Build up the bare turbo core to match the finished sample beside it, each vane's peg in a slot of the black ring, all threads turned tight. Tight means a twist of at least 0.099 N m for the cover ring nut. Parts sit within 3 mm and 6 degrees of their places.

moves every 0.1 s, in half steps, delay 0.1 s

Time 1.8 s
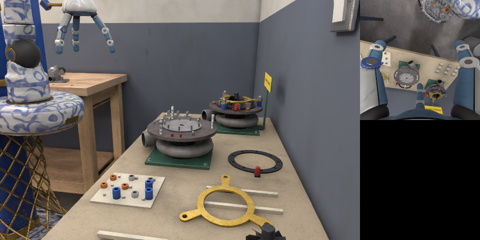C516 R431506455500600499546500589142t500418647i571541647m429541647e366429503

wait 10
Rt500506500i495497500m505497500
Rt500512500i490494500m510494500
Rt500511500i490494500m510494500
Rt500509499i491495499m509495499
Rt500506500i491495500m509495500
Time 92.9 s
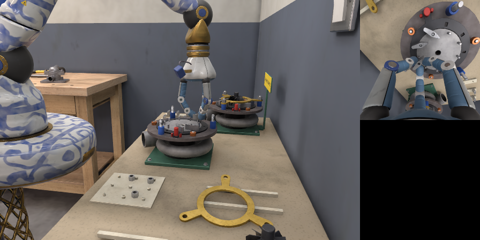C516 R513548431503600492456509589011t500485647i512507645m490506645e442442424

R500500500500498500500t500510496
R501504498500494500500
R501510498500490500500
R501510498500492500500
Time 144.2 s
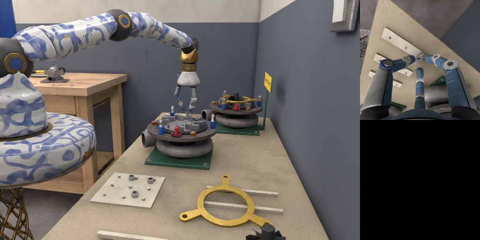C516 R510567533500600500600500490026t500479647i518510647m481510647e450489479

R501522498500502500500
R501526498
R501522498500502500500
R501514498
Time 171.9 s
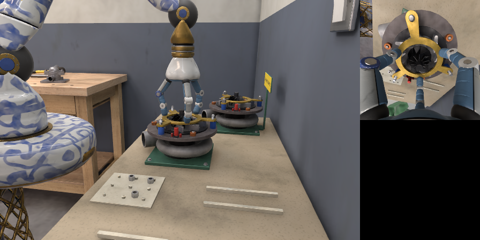C516 R502548434501600499595499468089t500449646i545526646m454526647e434439436

R500502500t500503500i494496500m507496500
R501498498t500495500i504502500m497502500
R500484500t500493500i505503500m496503500
R500468500t500493500i506504500m495503500
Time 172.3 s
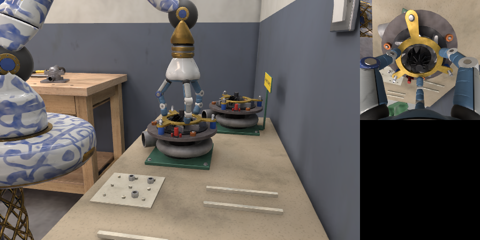C516 R502547434501600499595499468094t500445646i547527646m452527647e434439436

R498462499t500497500i503502500m497502500
R500466500m499500500
R500478500
hold
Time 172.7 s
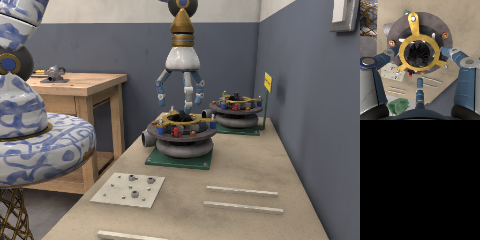C516 R502540434501600499595499468100t500442646i550529646m450529647e431437434

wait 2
Rt500499500i501500500m499501500
Rt500493502i506503502m494504501
Rt500484502i514508502m487508501
Rt500480500i517510500m483510500
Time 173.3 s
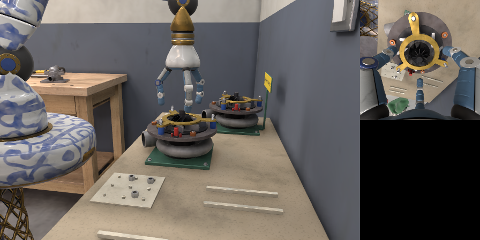C516 R502540434501600499595499468116t500434648i557533648m443533648e431437434

Rt500487499i514508498m486508498
Rt500491498
Rt500495499m496502499
Rt500498499m498501500
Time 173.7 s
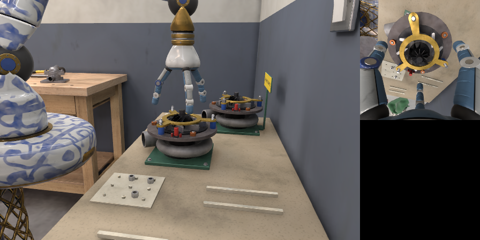C516 R502540434501600499595499468142t500418647i570541646m430540646e431437434

hold
R496496492t500509500i495497500m507496500
R491490478500502500500t500513500i490494500m511494500
R485490465500506500500t500512500i489494500m510494500
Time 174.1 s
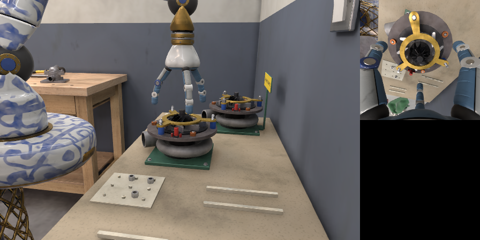C516 R501539431501600499594499467129t500429647i563536647m437536647e430437433

R481498457500514500500t500508500i490494500m510495500
R480508455500520500500t500506500i490494500m510494500
R480510455500524500500t500504500i490494500m510494500
R480512455500526500500t500505500i490494500m510494500
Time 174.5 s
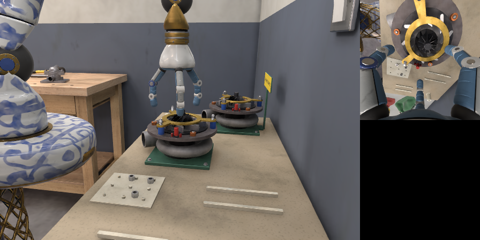C516 R497540423501600499590499456108t500436647i552530647m448530647e427435430

R480516455500526500500t500506500i490494500m510494500
R480518455500526500500t500508500i490494500m510494500
R480520456500524500500t500509500i490494497m510494497
R481522457500524500500t500509500i490494493m510494493
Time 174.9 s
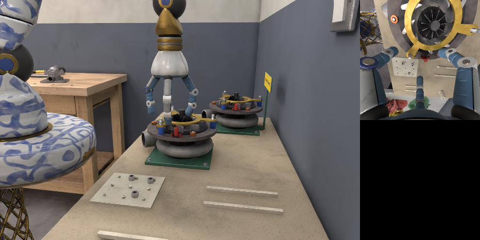C516 R493544413501600499580499440083t500445647i540523646m460523646e427435428

R483524460500526500500t500509500i489494490m510494490
R483524460500526500500t500508500i489494489m511494489
R483526460500526500500t500511494i490495492m510494492
R482530462500524500500t500512490i491495496m509495496
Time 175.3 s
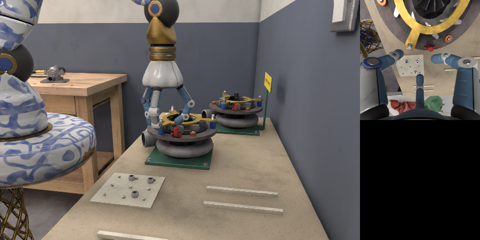C516 R489550404501600500566499425050t500459644i525515633m475514633e429435426

R483532464499524502500t500512487m508496499
R485532465500526500500t500511491i495497500m505497500
R487534466500526500500t500509496i496497500m504498500
R486538467500524500500t500507499i497498500
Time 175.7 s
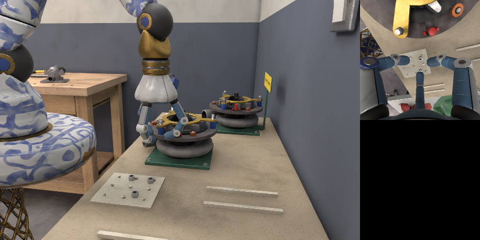C516 R486556397500600500553500415033t500472633i519511633m481511633e434437425

R487542472500524500500t500505500m502499500
R489542477500524500500t500504500
R492544482500524500500t500503499i499500499m501499499
R494546487500520500500t500505498i494497497m505497497e540524502
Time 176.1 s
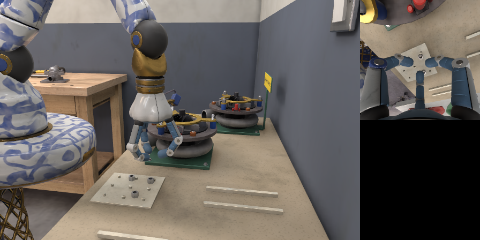C516 R484567392500600500536500407026t500478632i517510632m483510632e441441424

R497544490500512500500t500501499i499500499m501499499
R498534495t500503499i495497498m505497498
Rt500500501i503501502m498501502
hold
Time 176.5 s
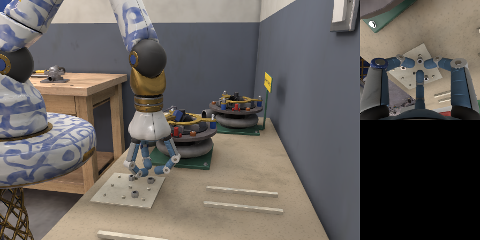C516 R483572391500600500533500406019t500480632i514508631m486508631e446445424

R500498500i503502502
hold
R500506500m499501500
R500514500500502500500
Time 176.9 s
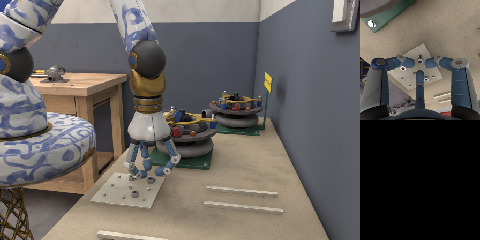C516 R483573391500600500533500406024t500480632i517510633m483510633e447445424

R501522498
R503522499
R500516500
hold
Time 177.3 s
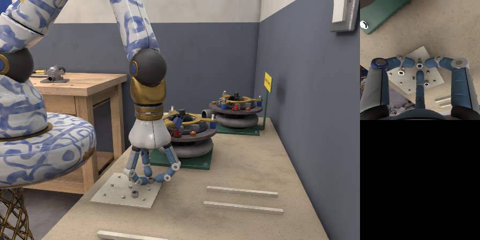C516 R483577391500600500532500405024t500480633i517510633m483510633e450447423

hold
hold
Rt500505500i496497500m504497500
hold
Rt500505500i495497500m505497500
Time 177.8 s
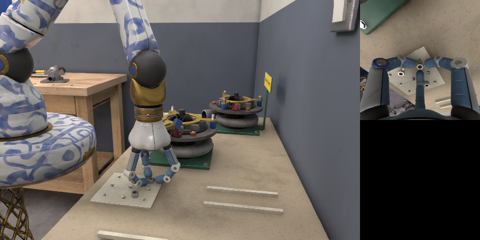C516 R483577391500600500532500405018t500483633i514508633m485508633e450447423

Rt500504500i495498500m505497500
Rt500504500i495498500m505498500
Rt500504500i495497500m505497500
Rt500501498i497498497m503498497
Rt500504496i492495493m508495493
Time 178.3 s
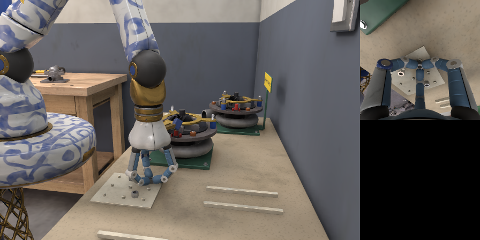C516 R483577391500600500532500405010t500487633i511506634m489506634e450447423

Rt500508494i488493489m512493489
Rt500508494
R500496500
R500488500
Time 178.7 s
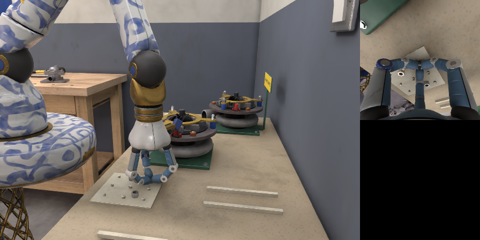C516 R483577391500600500532500405008t500487631i510505632m490505632e450447423

R501474503500488500500t500507495
R501454503500468500500
R501446504500440500500
R502450507500410500500
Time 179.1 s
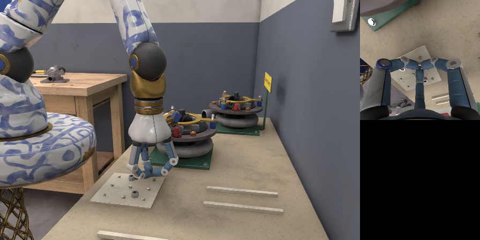C516 R483570391500600500546500411008t500487631i510505632m490505632e443442423

R502458511500392500500
R502460511500386500500
R502462513502384501500
R503464516502384501500
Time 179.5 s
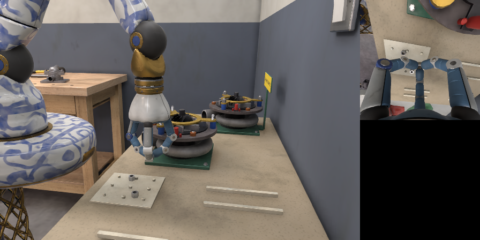C516 R484560394500600500598500478008t500487631i510505632m490505632e434437418

R502464518500384500500
R503464520500384500500
R504466523500386500500
R506468525500386500500
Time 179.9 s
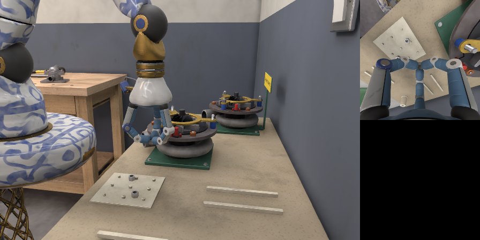C516 R484554398500600500587500549008t500487631i510505632m490505632e428434416

R505470527500384500500
R503470527502384501500
R504474529502386501500
R506474532500384500500
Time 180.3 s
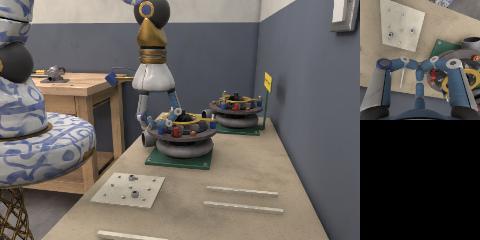C516 R486547404500600500513500599008t500487631i510505632m490505632e423433415

R505478534500384500500
R507480534500386500500
R507484534502386501500
R507490539502384501500
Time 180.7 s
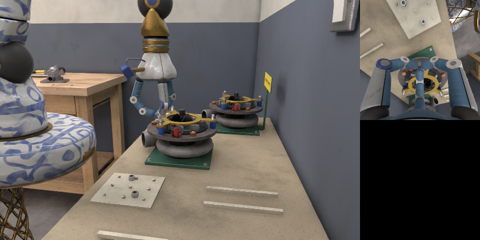C516 R487543410500600499444501583008t500487631i510505632m490505632e421432416

R506504536502400501500
R505520527500434500500e516504508
R504524518501464498500
hold
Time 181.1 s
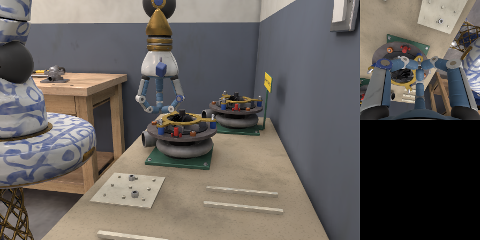C516 R488545417500600500407500536008t500487631i510505632m490505632e424433417

hold
hold
R497504501
R497510501
